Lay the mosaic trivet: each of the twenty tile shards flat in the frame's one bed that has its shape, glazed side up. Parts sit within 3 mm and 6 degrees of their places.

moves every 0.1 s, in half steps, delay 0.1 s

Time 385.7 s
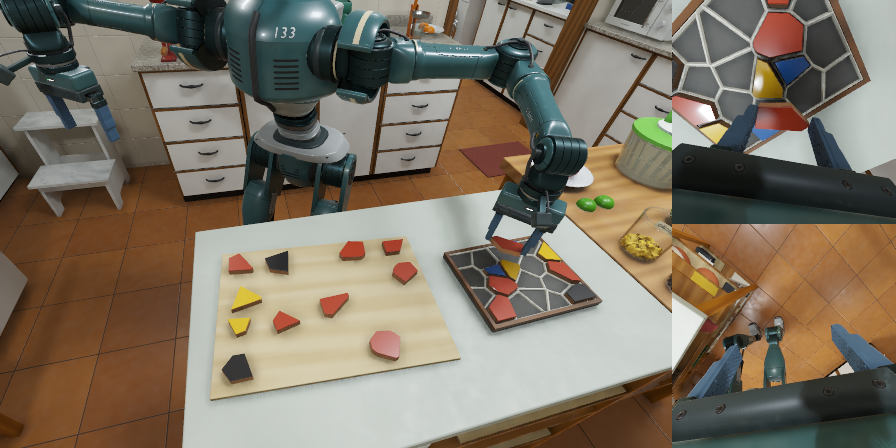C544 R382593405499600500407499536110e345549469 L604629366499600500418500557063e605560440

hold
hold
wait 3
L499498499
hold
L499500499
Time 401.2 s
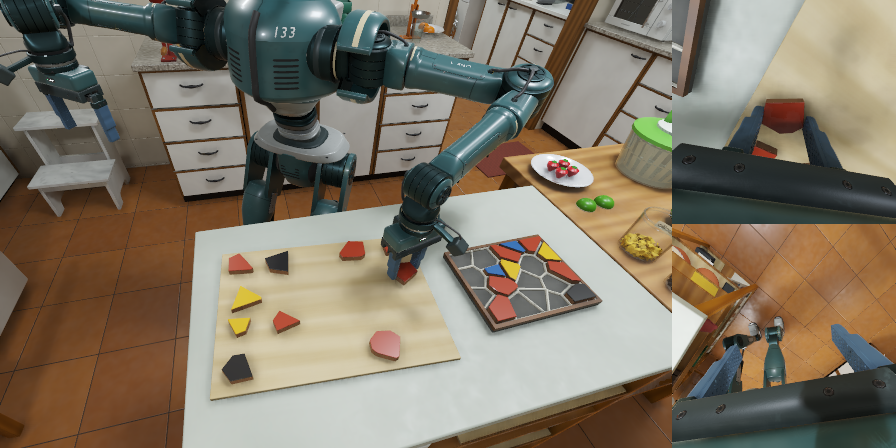C544 R382593405499600500407499536110e345549469 L546637353500600499412500452049e598562405

L506460500500508500500
L510452499500516500500
L521456499500532500500
L531464498500548500500
L540478498501562499500
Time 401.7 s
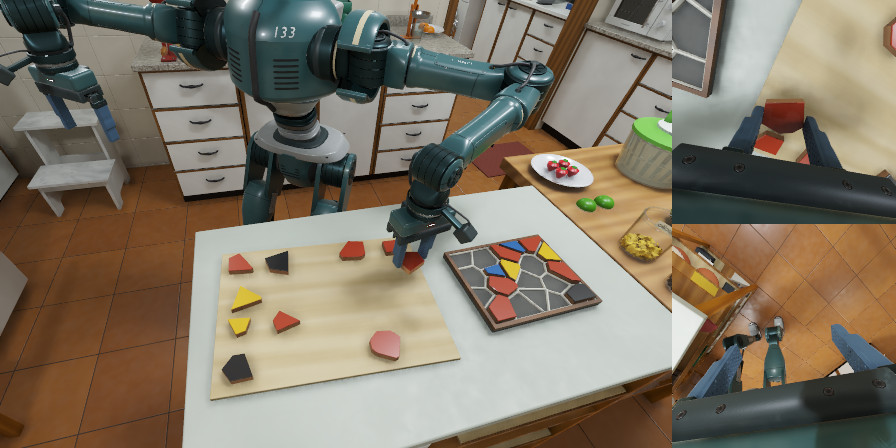C544 R382593405499600500407499536110e345549469 L549627353500600499407500463049e599561409

L545490498501572499500
L548496498500576500500e511502526
L550498497500578500500e509504524
L550500497500578500500e508504523
L548500498500576500500e508500520
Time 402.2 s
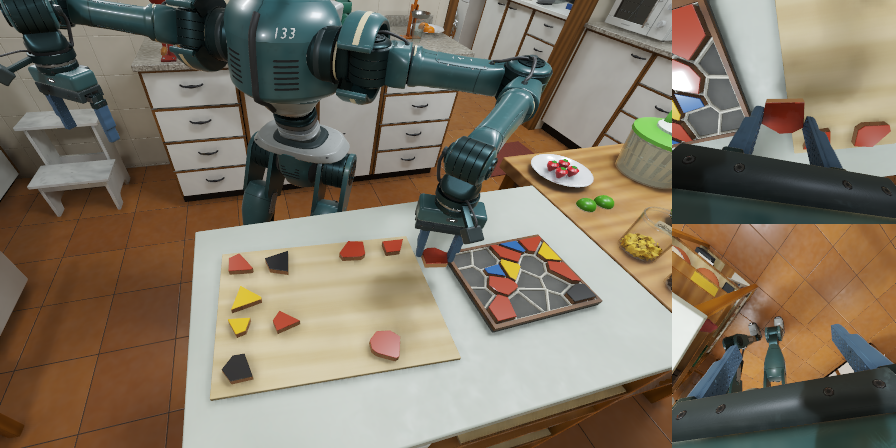C544 R382593405499600500407499536110e345550469 L562624352500600499406500533049e602561417

L548500498500576500500e507500519
L548500498500578500500e505500517
L548502498500578500500e504500516
L548504498500576500500e504500513
L550510497499576499500e504500510
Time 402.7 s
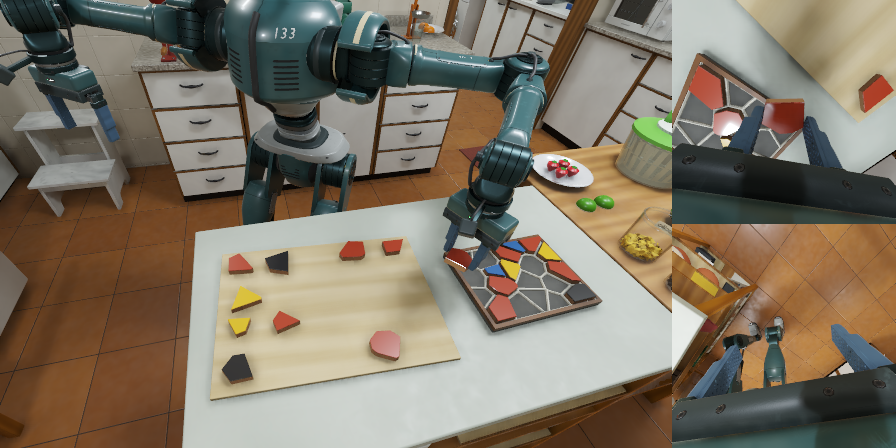C544 R382593405499600500407499536110e345549469 L575624351500600500449500586049e603561422

L547516497499574499500e503500509
L534522498500558500500e503500503
L521526499500536500500e501500499
L510518499500516500500e501500499
Le500500500
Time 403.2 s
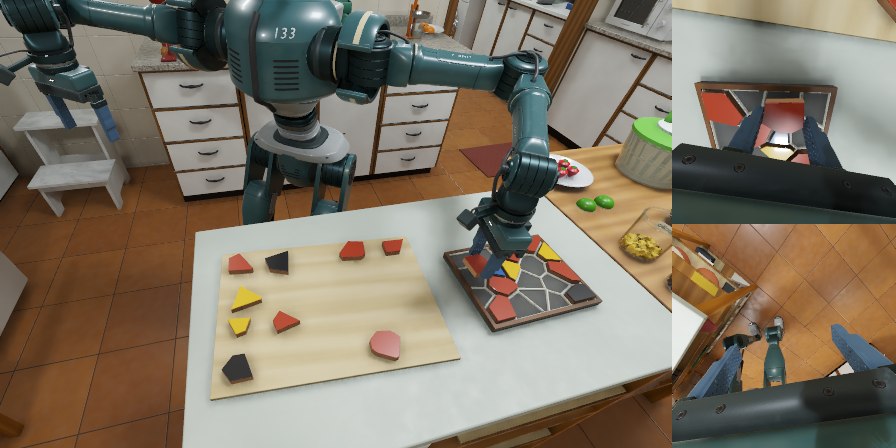C544 R382593405499600500407499536110e345549469 L584629351500600500497500600049e603561423

hold
hold
L500506500499502499500
L499516499
L499522499
L499522499
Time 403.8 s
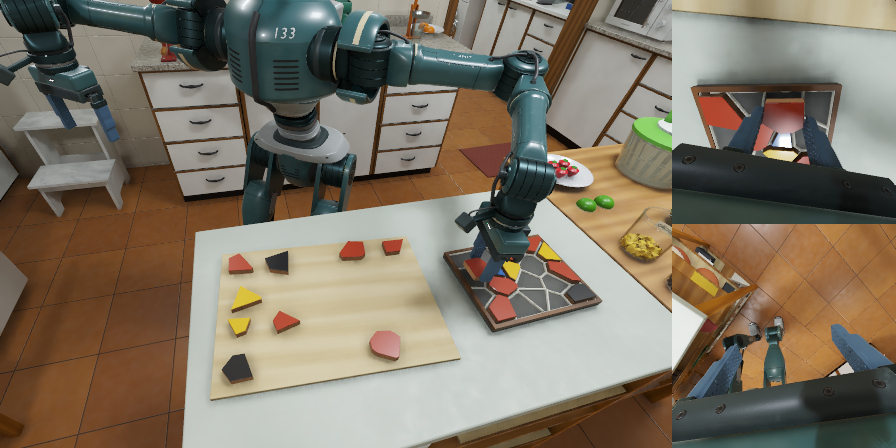C544 R382593405499600500407499536110e345549469 L584631351500600499499501600049e603561423

L500518500
L500514500
L500508500
L500504500500500500506
hold
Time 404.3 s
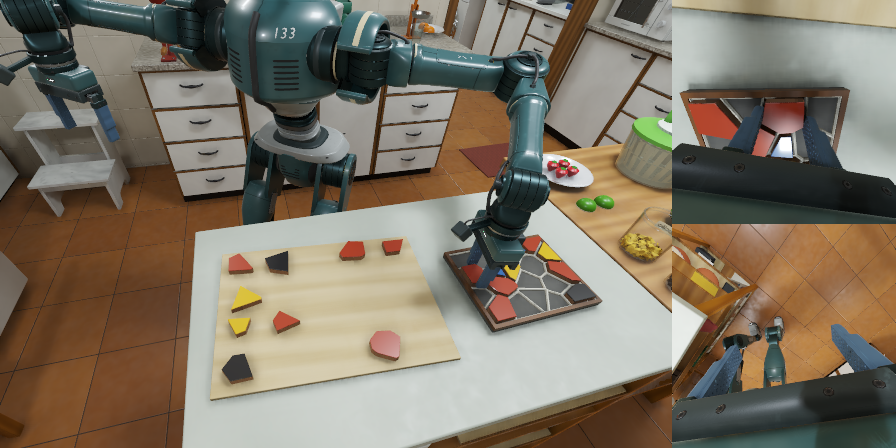C544 R382593405499600500407499536110e345549469 L584635350500600499499501600049e603561422

hold
hold
L500498500
L500488500
L497478500
L487470498
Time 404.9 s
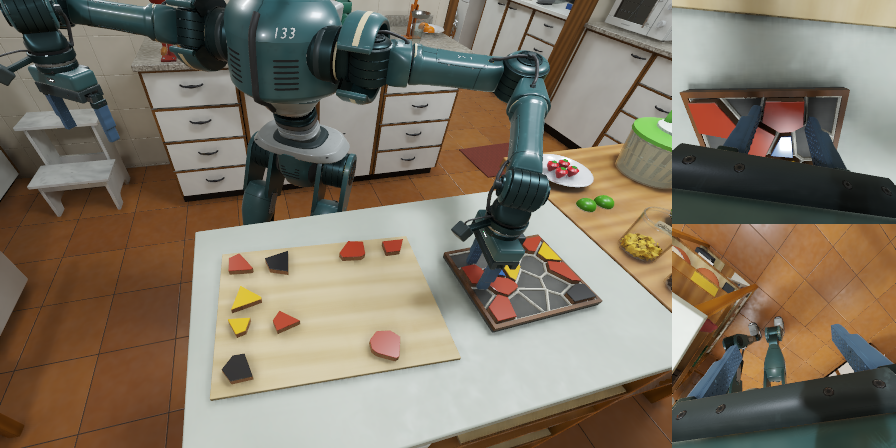C544 R382593405499600500407499536110e345549469 L584634350500600499499501600055e603561422

L475468494500500500497
L449470485
L426478480500500500497
L404486472500498500497
L392492470501498501497
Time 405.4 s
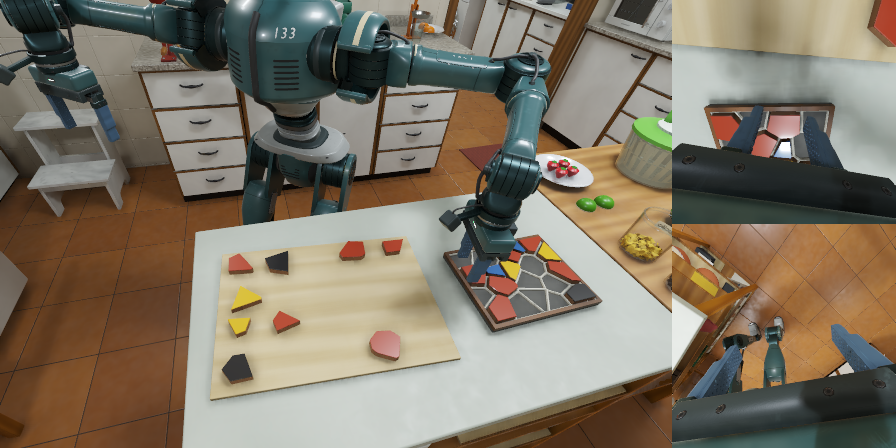C544 R382593405499600500407499536110e345549469 L571627347500600499498501600049e601561414

L385498469501498501497
L383500467500498500497
L383500467500498500497e454500411
L385500469500498500497e447496412
L385500466500498500500e439496412
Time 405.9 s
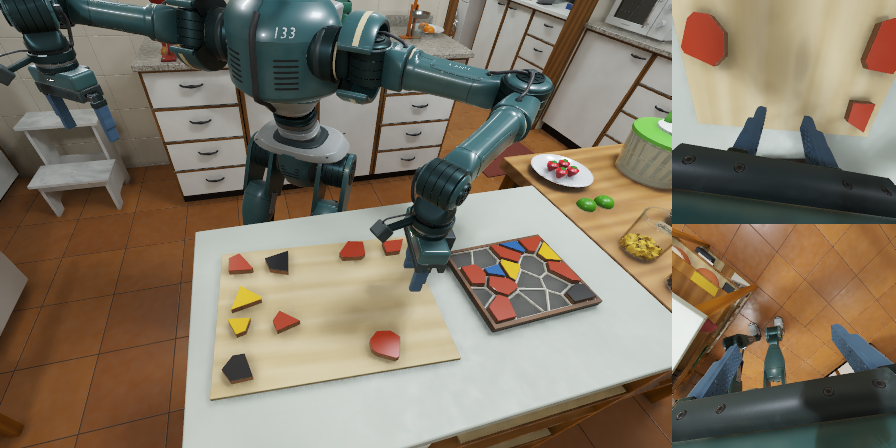C544 R382593405499600500407499536110e345549469 L540626339500600500496500600041e590561391

L385500466500498500500e430500418
L385498466e424500423
L383500467500498500500
L385500469
L385500469499498501500
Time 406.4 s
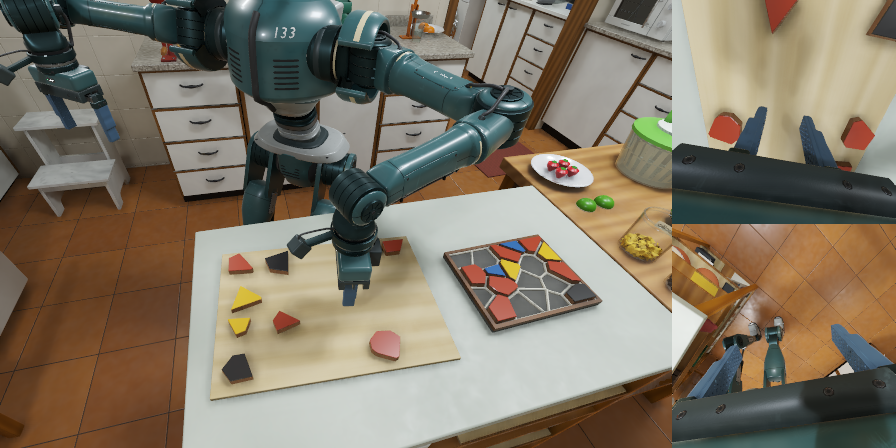C544 R382593405499600500407499536110e345549469 L509626330501600500494500600041e568562371

L383500467499498501500
L383502467499498501500
L383508467
L389514468500498500500
L416518475
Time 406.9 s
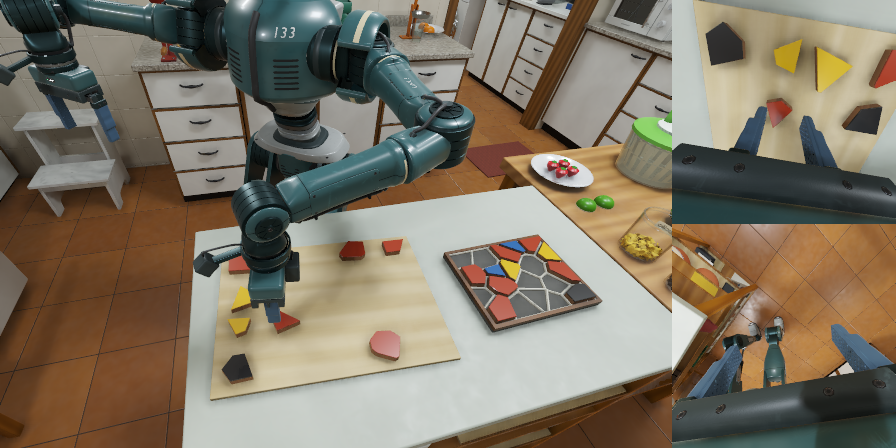C544 R382593405499600500407499536110e345549469 L481627323500600500493500600041e546563361

L447520485
L479514492
L494506497
hold
hold
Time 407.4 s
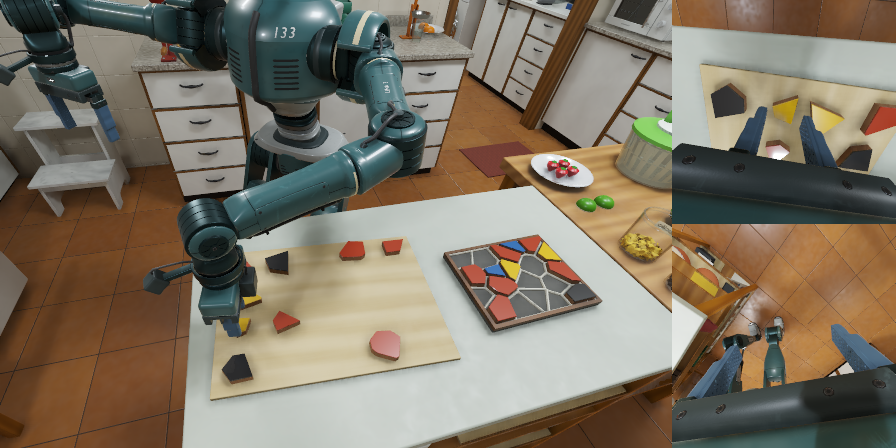C544 R382593405499600500407499536110e345549469 L468631319500600500492500600041e532566359

hold
hold
L503498500
hold
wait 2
L499512499499498501500
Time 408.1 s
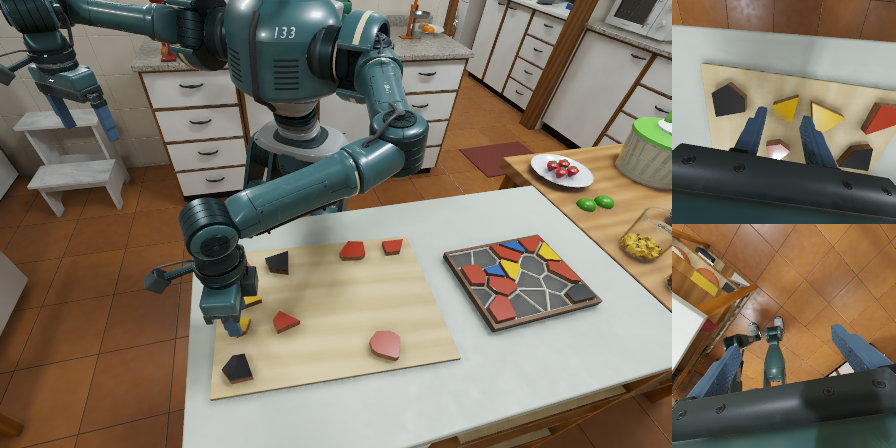C544 R382593405499600500407499536110e345549469 L468630319500600500492500600041e532566359

L499524499
L500530500499498501500
L500526500
L500516500
L500506500500500500497
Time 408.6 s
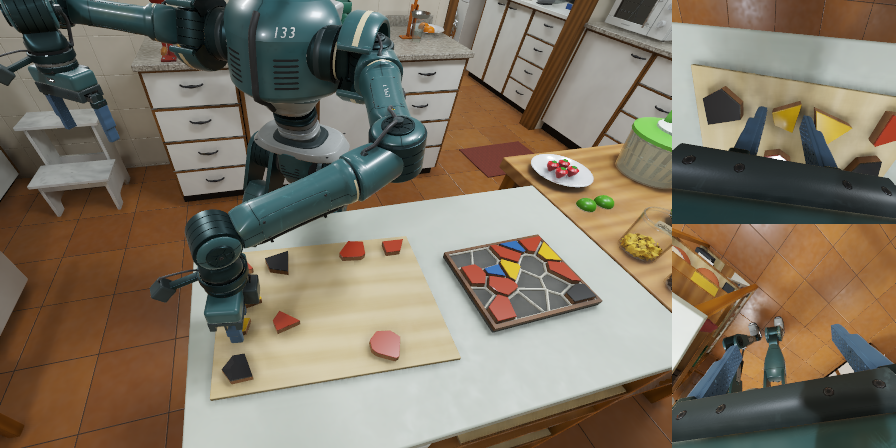C544 R382593405499600500407499536110e345549469 L468636319499600499491501600041e532569360

hold
L500500500500500500497
hold
L500500500500500500497
hold
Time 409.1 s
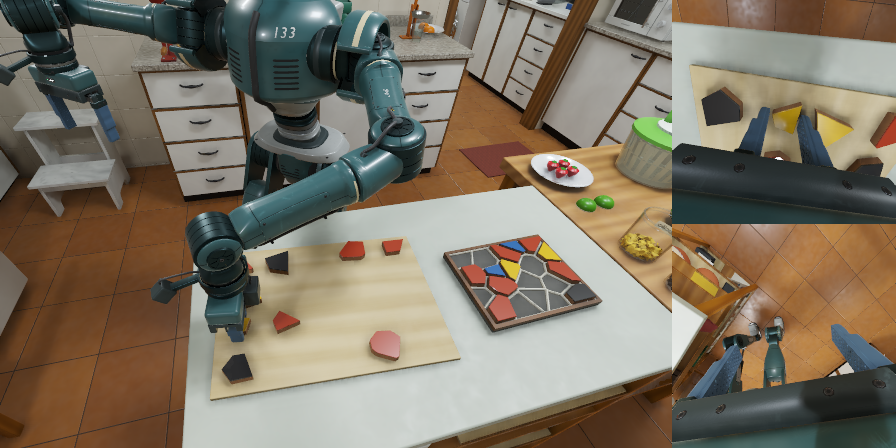C544 R382593405499600500407499536110e345549469 L468636319499600499491501600032e532569360

L500500500500500500497
hold
L500500500500500500497
hold
L500498500
L500486500
L501474501
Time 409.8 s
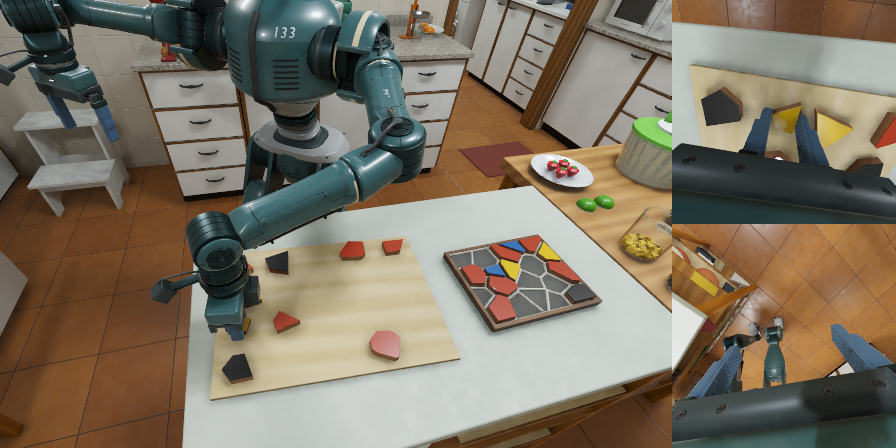C544 R382593405499600500407499536110e345549469 L468636319499600499491501600030e532568359

L511462503500496500500
L527456505500488500500
L551456507500478500500e556470507
L575464515500468500500
L597478518500458500500
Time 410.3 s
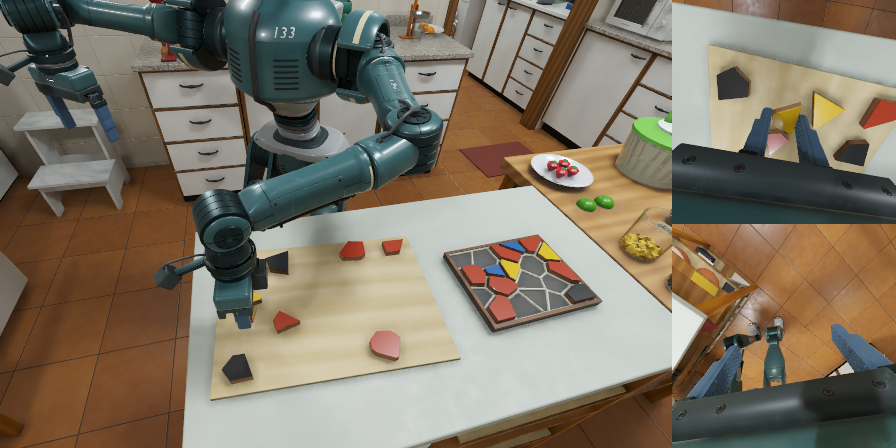C544 R382593405500600500407499536110e345549469 L476626320499600499479501598030e544562361

L613490520503452500500
L618496520503450500500
L618500523501450499500
L618500523501450499500
L618500523501450499500
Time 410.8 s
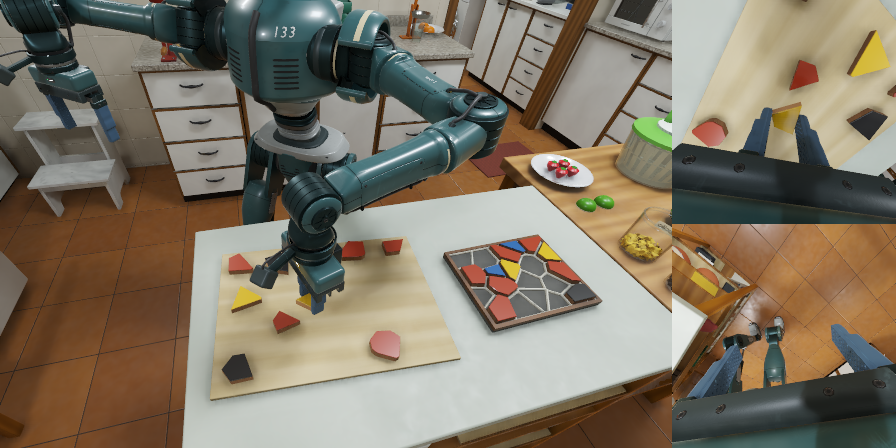C544 R382593405500600500407499536110e345549469 L506624326500600499439501579030e570561372

L617500521500450500500
L618502520500450500500
L617500521503450500500
L617500521503450500500
L617500521501450499500
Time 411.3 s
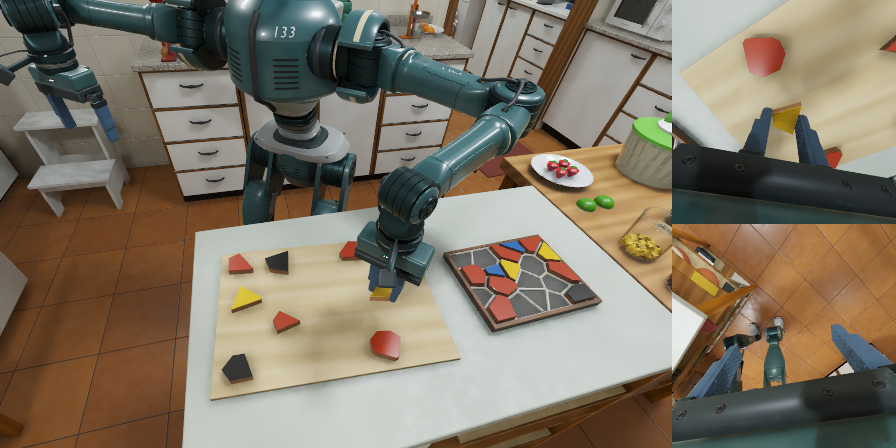C544 R382593405500600500407499536110e345549469 L538624331499600500410500543030e589562390

L618502520501450499500
L618502520500450500500
L617504521500450500500
L617508521501450499500
L611514518501452499500
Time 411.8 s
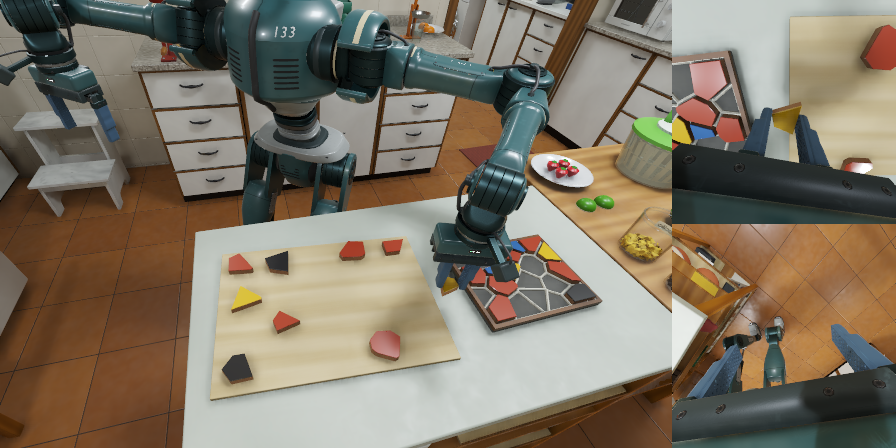C544 R382593405499600500407499536110e345549469 L569624337500600500400499498030e599561408

L585520513500464500500
L554524510500478500500e508504520
L525516503499490499500e504506507
Le501504501
hold
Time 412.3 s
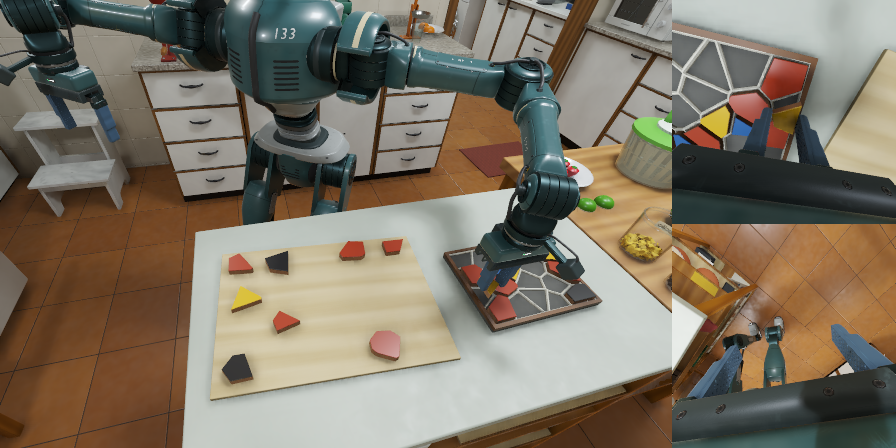C544 R382593405499600500407499536110e345550469 L586629339500600500403500475030e601561413

hold
hold
hold
L497500500
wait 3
L500506500501498499500
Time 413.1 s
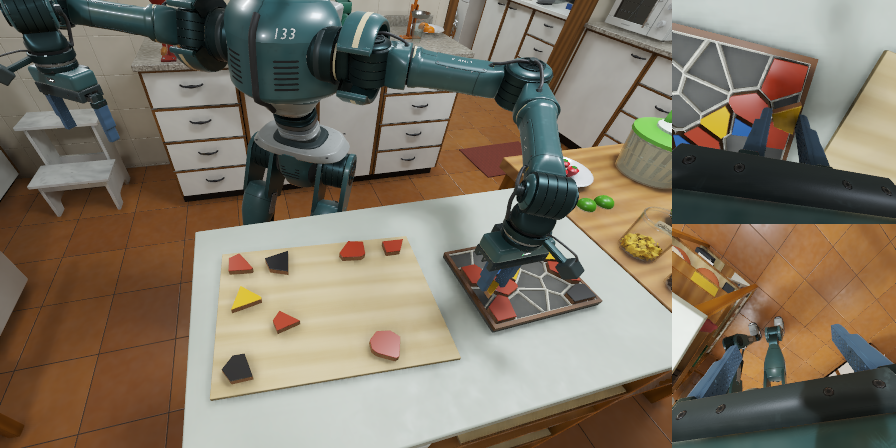C544 R382593405499600500407499536110e345550469 L585629339500600499403500475030e601561413

L500514500500498497500
L499520499
L500520500
L500516500
L500512500
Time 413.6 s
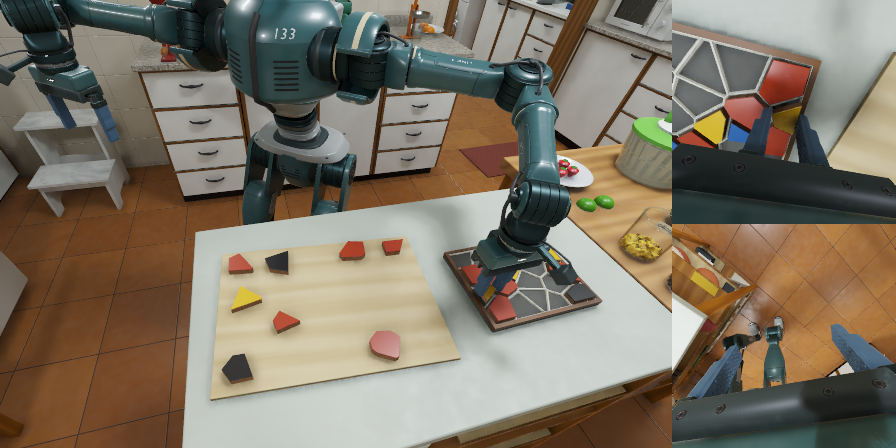C544 R382593405499600500407499536110e345550469 L585633339501600500403501474030e601561412

hold
L500504500500498500506
hold
L500500500500500500500
hold
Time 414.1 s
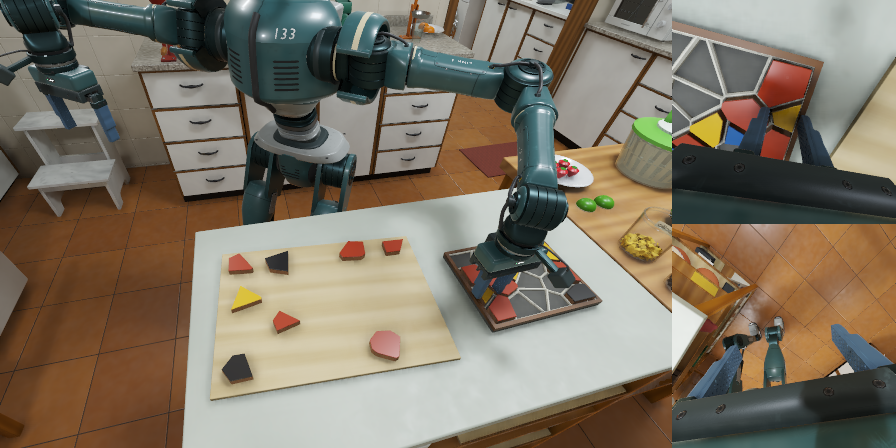C544 R382593405499600500407499536110e345550469 L585634339501600500404501473036e600561411

L500498500
L500488500
L500478500
L489472497500498500500
L472474494500494500509
L444478490500486500500
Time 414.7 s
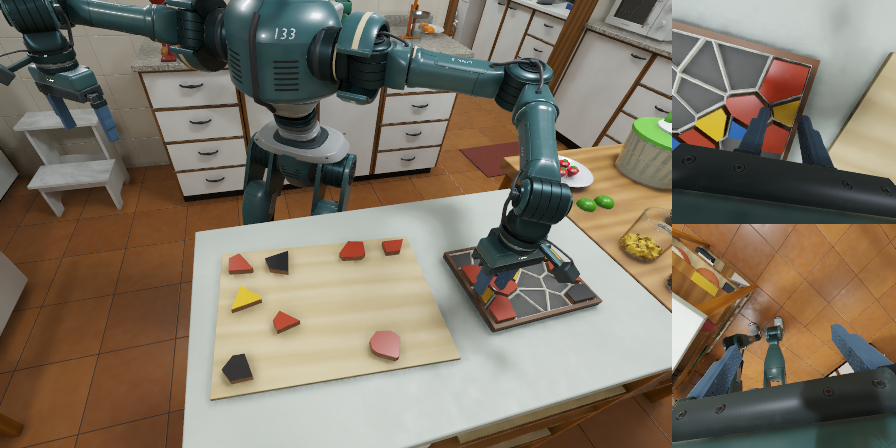C544 R382593405499600500407499536110e345550469 L583630339501600499404501472036e600561411

L420482485500480500500
L396488480500474500500
L382494477500470500500e470500437
Re501494501 L375500478501470501500e462496428
L373500477501470501500
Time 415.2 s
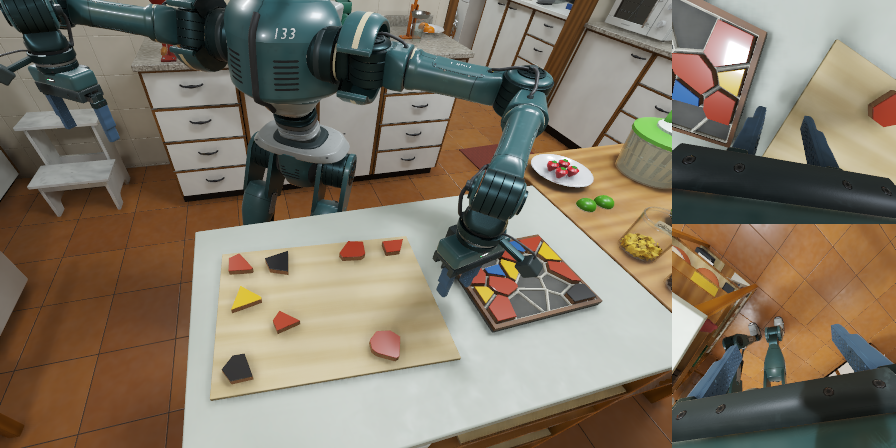C544 R382593405499600500407499536110e345549469 L558626334501600499412501452045e594561398

L375498476500468500500
L373500477500468500500
L375502476499468501500
L375500476500468503500
L375500476501470501500
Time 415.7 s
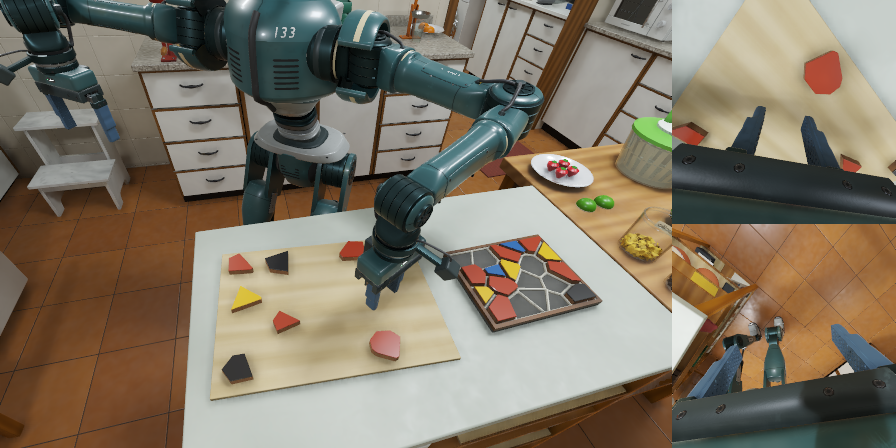C544 R382593405499600500407499536110e345549469 L528626329501600500427501431045e581562381

L373502477500470500500e407500434
L373508477499468501500e404498442
L379512477499470501500
L410518481500478500500
L442520489500486500500
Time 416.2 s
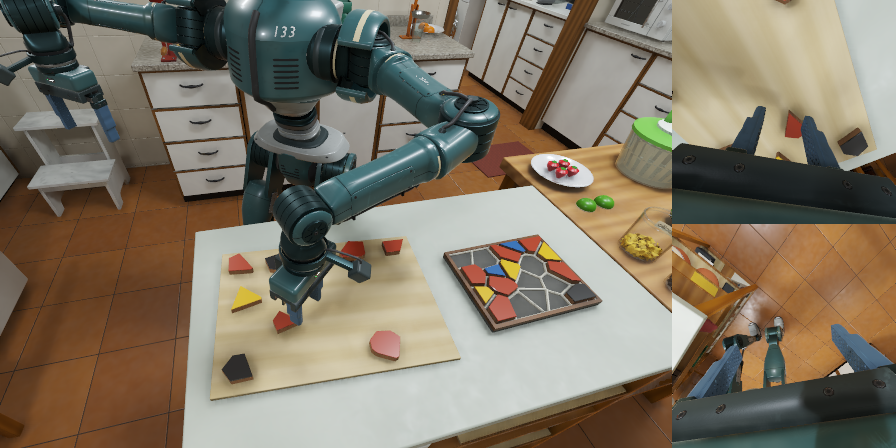C544 R382593405499600500407499536110e345549469 L494628323500600500449500414045e557562365

L476514495
L493504498499498501500
hold
hold
L503510500
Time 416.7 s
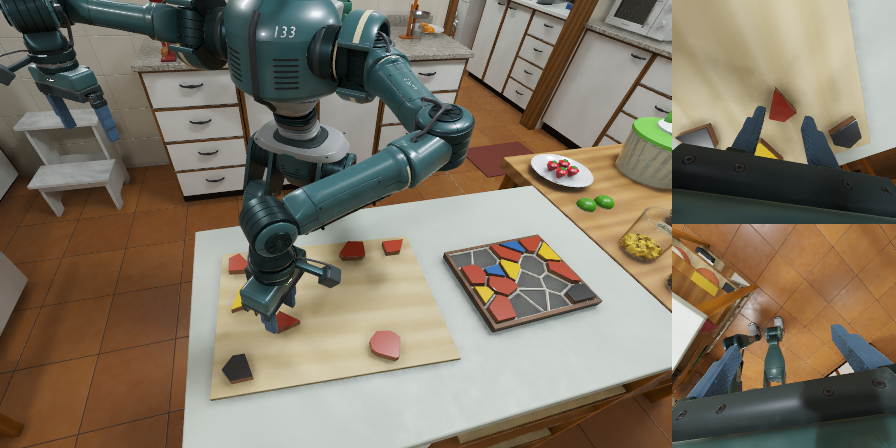C544 R382593405499600500407499536110e345549469 L487631321500600500455500411045e549564362

L503522500
L503530500
L501530499
L500518500
L500508500499500499497
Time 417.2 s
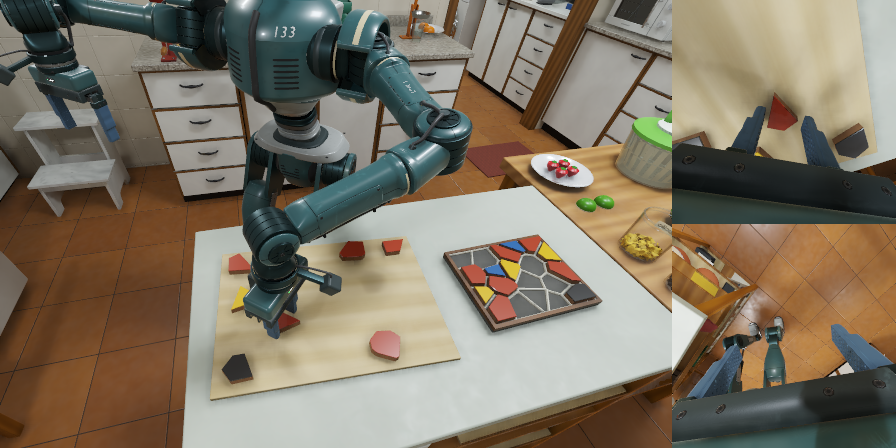C544 R382593405499600500407499536110e345549469 L487636321500600500455500411045e549566362

hold
hold
L500500500500500500497
hold
L500500500500500500497
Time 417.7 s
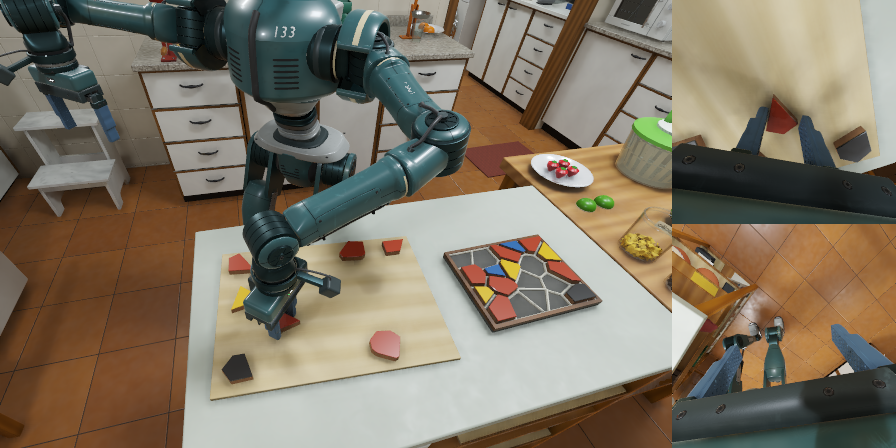C544 R382593405499600500407499536110e345549469 L487637321501600499455500411039e549567362

hold
L500500500500500500497
hold
hold
L500498500
L500486500
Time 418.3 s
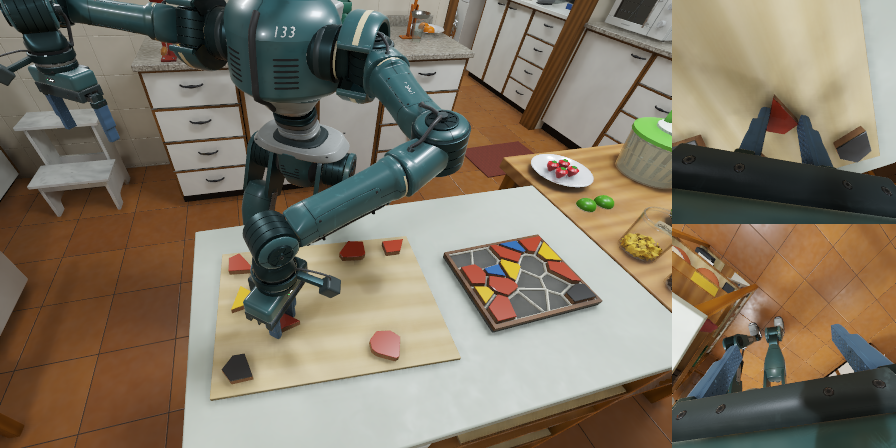C544 R382593405499600500407499536110e345549469 L487637321501600499455500411035e549567362

L501474501500502500500
L511460503500506500500
L527452502501514501500
L552454506501528501500
L576464510500540500500
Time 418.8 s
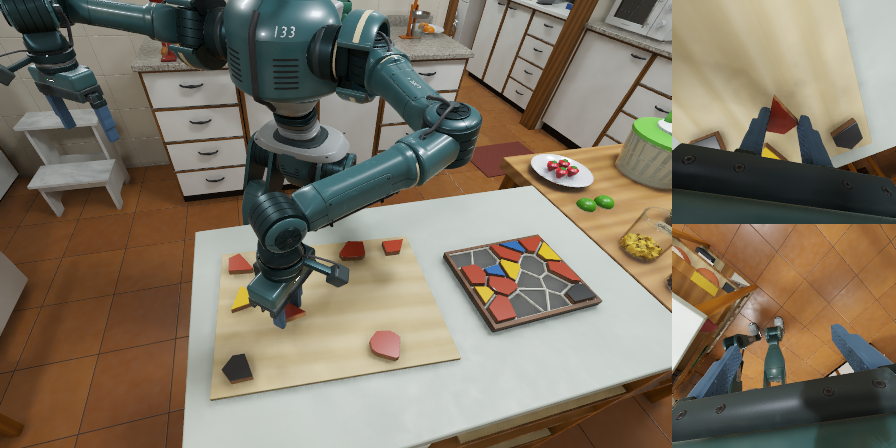C544 R382593405499600500407499536110e345549469 L493627322500600500445500416035e555563364

L602478514500552500500
L616488514500560500500
L623496516500564500500
L621498517500564500500
L620500516501564499500
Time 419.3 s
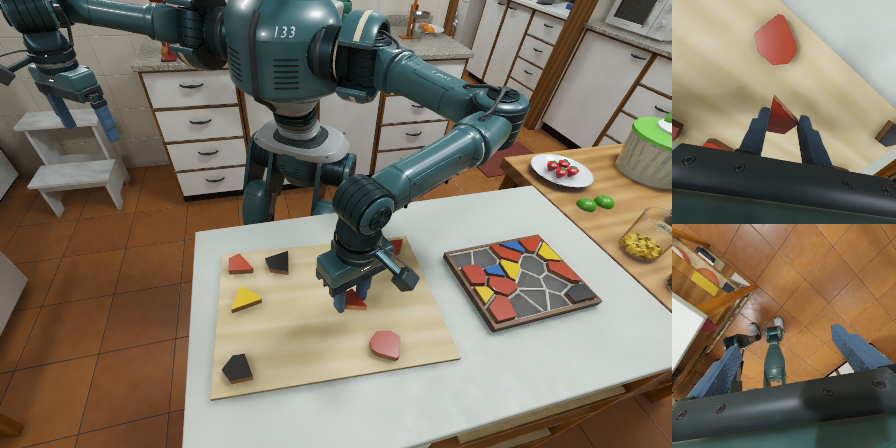C544 R382593405500600500407499536110e345549469 L523624326500600499410500456035e578561378

L620500516501564499500
L620502516500564500500
L621502517500564500500
L621500517500564500500
L620500516500564500500
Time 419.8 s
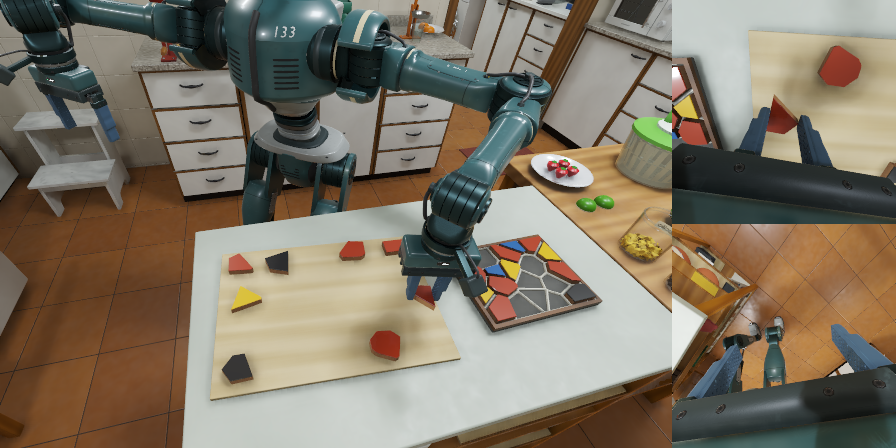C544 R382593405500600500407499536110e345549469 L555624330500600500401500512035e593561395

L621500514500564500500
L621500514500564500500
L620500516500564500500
L621500514499564499500
L621502514499564499500
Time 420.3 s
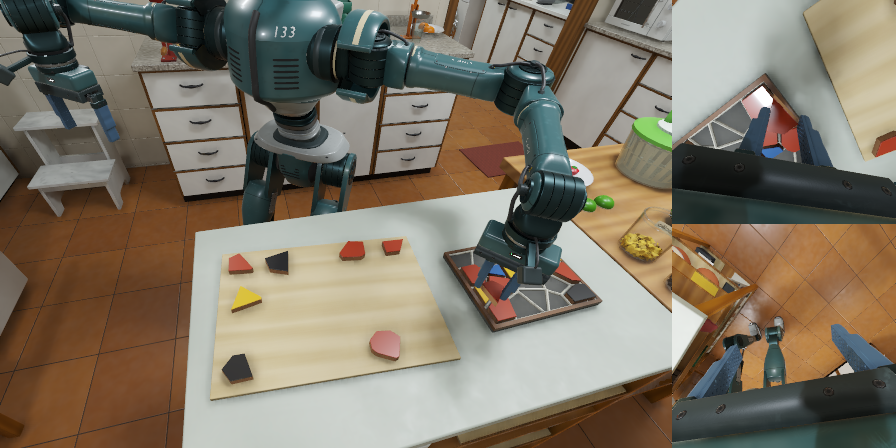C544 R382593405499600500407499536110e345549469 L588624333499600500424500565035e599561408

L621504514500566500500e508504520
L620510516500566500500e504506510
L614516513499562499500e500504500
L587522511499546499500e497500494
L554526507500530497500e496500490
